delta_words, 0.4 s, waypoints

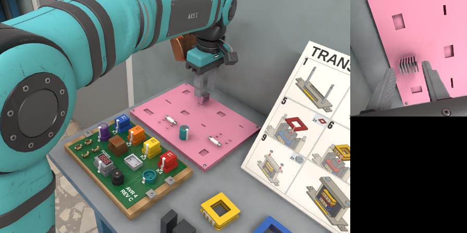R 98 481 713, 0 100 1, -73 1 -68, 40. Camera 541, 2 63 77, 100 -4 0

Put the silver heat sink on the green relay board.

R down 24 tipaway 0
